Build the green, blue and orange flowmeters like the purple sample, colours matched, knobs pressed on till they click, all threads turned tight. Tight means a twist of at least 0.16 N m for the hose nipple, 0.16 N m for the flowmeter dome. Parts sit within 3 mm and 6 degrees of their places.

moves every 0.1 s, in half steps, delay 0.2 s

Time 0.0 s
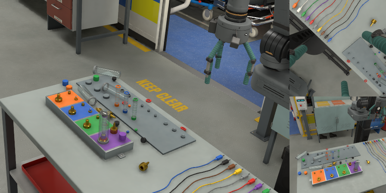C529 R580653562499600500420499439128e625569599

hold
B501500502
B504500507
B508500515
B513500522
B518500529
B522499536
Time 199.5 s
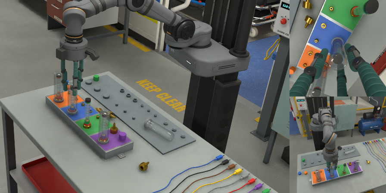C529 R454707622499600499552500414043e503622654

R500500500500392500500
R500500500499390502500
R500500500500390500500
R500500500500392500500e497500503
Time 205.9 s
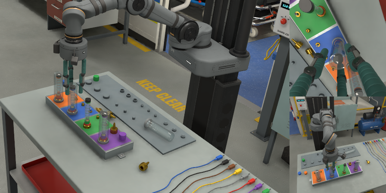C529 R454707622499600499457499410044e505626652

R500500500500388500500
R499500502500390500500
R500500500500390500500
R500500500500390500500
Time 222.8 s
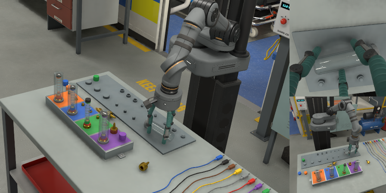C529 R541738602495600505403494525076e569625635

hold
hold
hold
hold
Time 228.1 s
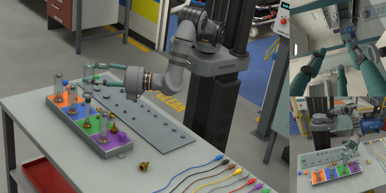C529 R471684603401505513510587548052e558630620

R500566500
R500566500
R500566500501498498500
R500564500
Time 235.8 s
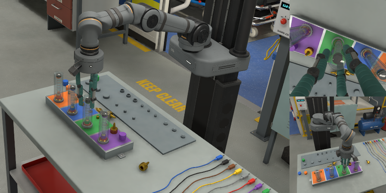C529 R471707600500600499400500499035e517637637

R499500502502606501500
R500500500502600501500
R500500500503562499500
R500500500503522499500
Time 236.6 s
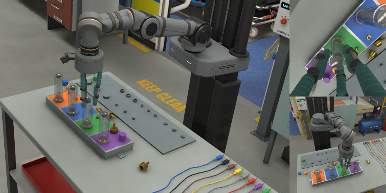C529 R471707600500600500446500584035e517643636

hold
hold
R500500500500492500500
R500500500500452500500
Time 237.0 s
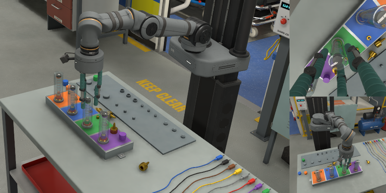C529 R471707600500600500445500584044e517643636

R502500501501408498500e497486501
R502500501501388498500
R500500500500386500500
R501500498498386499500
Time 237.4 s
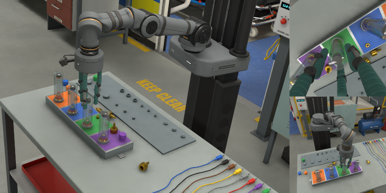C529 R471707600500600500413500549044e516640636

R500500500498386499500
R497500501498386499500
R500498500500386500500e499484502
R500498500500386500500
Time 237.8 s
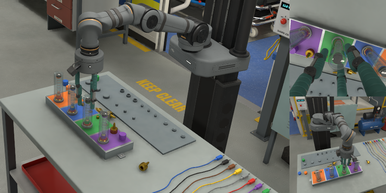C529 R471707600500600500406500465044e516634638

R501500498498386499500
R498500499498386499500
R499500502500386500500
R500500500501386498500
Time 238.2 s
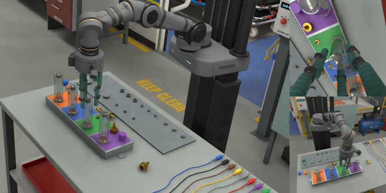C529 R471707600500600500467500406044e516630638

R501500498501386498500
R499500502498386499500
R499500502498386499500e498492506
R502500501501386498500
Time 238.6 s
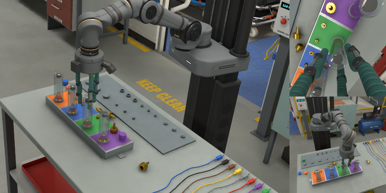C529 R471707600500600501551501414044e514627640

R501500498501386498500
R500500500501386498500
R499500502498386499500
R500500500498386499500
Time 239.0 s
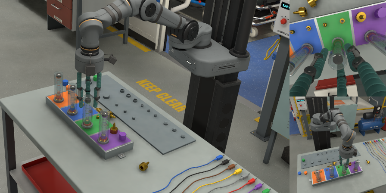C529 R471707600500600501599500485044e513626641

R500500500500394500500
R500500500501426498500
R500500500501460498488
R500500500500484500500
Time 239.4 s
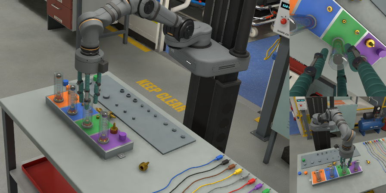C529 R471707600499600500579500561044e511625642

hold
hold
hold
hold
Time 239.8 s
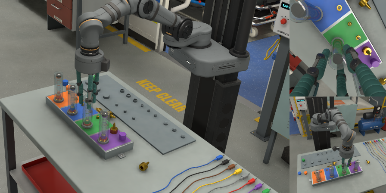C529 R471707600500600500571500570036e511625642

R499500502500508500494
R499500502500548500500
R499500502500590500500
R499500502500606500500
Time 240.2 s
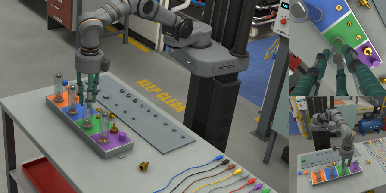C529 R471707600500600500576500565036e511625642

R499500502502610501500
R499500502502610501500e514506492
R499500502501612503500
R499500502502612501500
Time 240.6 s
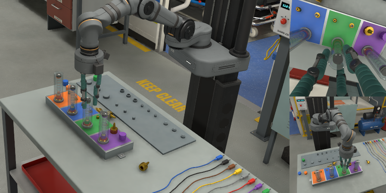C529 R471707600500600500600500490035e513626641

R499500502502610501500
R499500502502610501500
R499500502502610501500
R500500500502610501500e510518491
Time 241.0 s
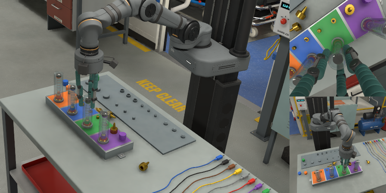C529 R471707600500600500558500419035e514627640

R500500500502610501500
R500500500502610501500
R500500500502610501500
R500500500502610501500
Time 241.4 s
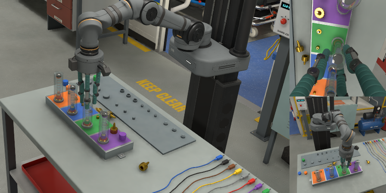C529 R471707600500600499478499403035e516631639

R500500500502610501500e505522493
R500500500502608501500
R500500500502610501500
R500500500502610501500
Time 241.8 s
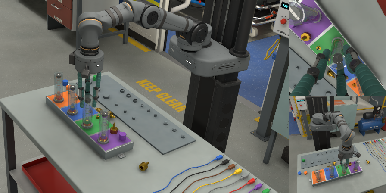C529 R471707600500600499413499451035e517635638

R498500499502610501500e500526494
R498498499503612499500
R497498501502610501500
R497498501502608501500
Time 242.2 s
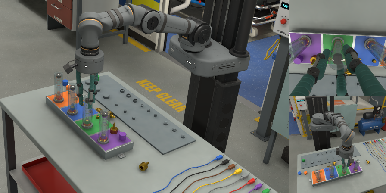C529 R471707600500600500406500533035e517640637

R498498499502602501500e494528493
R500498500502564501500
R499498502502522501500
hold
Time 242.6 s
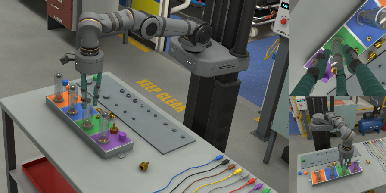C529 R471708600500600500456500590035e517645636

hold
R499498502500500500510
R499498502500500500508
hold
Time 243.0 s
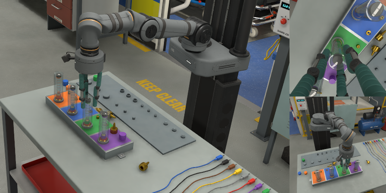C529 R471708600500600500459500591036e517645636

hold
R501502498500492500500
R501502498500454500500
R500500500500412500500
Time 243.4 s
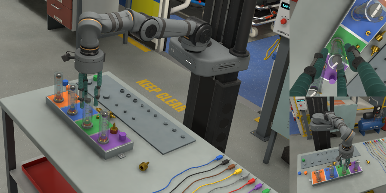C529 R471707600500600500457500590044e517645636

R500500500500396500500
R500500500501394498500
R503500499501392498500
R500500500498392499500
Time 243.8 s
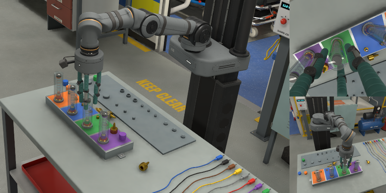C529 R471707600500600501408500538044e517640636

R500498500498394499500
R500498500498392499500e498482506
R500500500500392500500
R500500500500392500500
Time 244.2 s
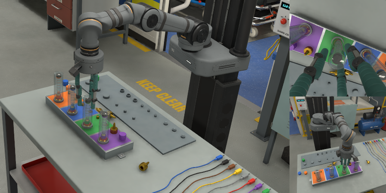C529 R471707600500600500409500458044e516635637

R501498498498394499500
R499500502499394497500
R500500500501392498500
R498500499500392500500e497490503
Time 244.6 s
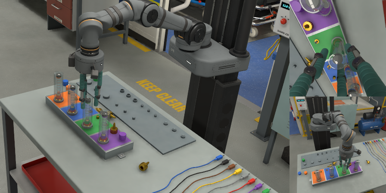C529 R471707600500600500469500405044e515630638

R500500500498392499500
R502500501498394499500
R500500500501392498500
R500500500501394498500
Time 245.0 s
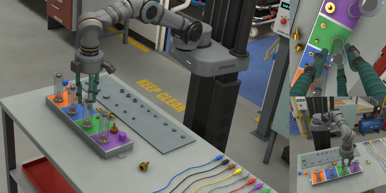C529 R471707600499600500549500413044e515627640

R500502500501392498500
R500500500498394499500
R500498500498392499500
R499498502500392500500
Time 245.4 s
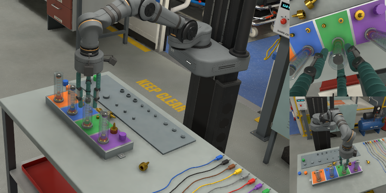C529 R471708600500600500597500477044e513626641

R500500500501392498500
R500502500501398498500
R500502500500430500500
R502500501500464500488
